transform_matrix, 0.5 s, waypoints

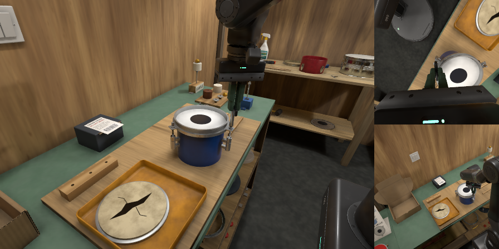R 438 -81 1015, 0 0 -100, 76 65 -1, 7. Base. Camera 269 395 1230, 48 -72 -49, -82 -57 2
matrix: -0.650 0.760 -0.005 0.438 0.760 0.650 -0.004 -0.081 0.000 -0.006 -1.000 1.015; gripper: 0.007
base: 0.000 0.000 0.000

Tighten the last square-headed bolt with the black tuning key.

matrix: 0.444 0.896 0.004 0.439 0.896 -0.444 0.004 -0.080 0.005 0.002 -1.000 1.015; gripper: 0.001
